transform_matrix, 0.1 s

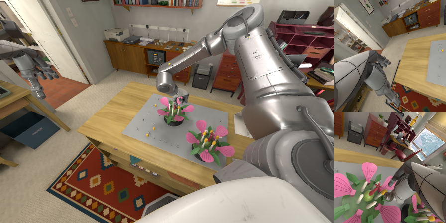R 581 -330 196, 1 -4 -100, 7 -100 4, 10, tips 15 31 134, 16 69 135, 6 46 79, -11 43 71. L 587 193 483, 0 0 -100, -100 0 0, 104, tips 9 10 133, 25 -112 135, 6 -113 135, -11 -113 131. Base. Head -25 47. Camera 129 -33 694, 62 -29 -73, -42 -91 0
right matrix: 0.997 0.071 0.008 0.581 0.071 -0.996 -0.044 -0.330 0.005 0.045 -0.999 0.196; gripper: 0.010; thumb: 0.015 0.031 0.134; index: 0.016 0.069 0.135; middle: 0.006 0.046 0.079; ring: -0.011 0.043 0.071
left matrix: 0.000 -1.000 -0.002 0.587 -1.000 0.000 0.001 0.193 -0.001 0.002 -1.000 0.483; gripper: 0.104; thumb: 0.009 0.010 0.133; index: 0.025 -0.112 0.135; middle: 0.006 -0.113 0.135; ring: -0.011 -0.113 0.131
base: 0.000 0.000 0.000
head: -0.432 0.818

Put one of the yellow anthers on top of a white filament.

right matrix: 0.997 0.071 0.007 0.582 0.071 -0.996 -0.044 -0.330 0.004 0.045 -0.999 0.195; gripper: 0.007; thumb: 0.016 0.035 0.134; index: 0.016 0.067 0.135; middle: 0.006 0.047 0.079
left matrix: 0.000 -1.000 -0.002 0.587 -1.000 0.000 0.002 0.192 -0.002 0.002 -1.000 0.483
head: -0.433 0.818
